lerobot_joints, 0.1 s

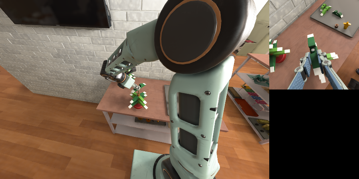R joints -30 19 19 111 127 -62 118, 466 204 242, 49 -40 -78, -63 -78 1, 20. Torso joints 308. Base. Camera 0 147 687, 70 11 -71, 15 -99 0
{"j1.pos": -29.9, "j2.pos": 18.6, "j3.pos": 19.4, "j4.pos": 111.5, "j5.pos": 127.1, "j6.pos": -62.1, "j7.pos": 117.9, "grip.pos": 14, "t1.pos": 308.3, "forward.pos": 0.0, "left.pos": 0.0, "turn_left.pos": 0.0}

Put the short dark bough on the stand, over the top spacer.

{"j1.pos": -30.6, "j2.pos": 21.4, "j3.pos": 18.6, "j4.pos": 113.2, "j5.pos": 124.4, "j6.pos": -59.6, "j7.pos": 122.0, "grip.pos": 0, "t1.pos": 308.3, "forward.pos": -0.1, "left.pos": 0.2, "turn_left.pos": 0.0}
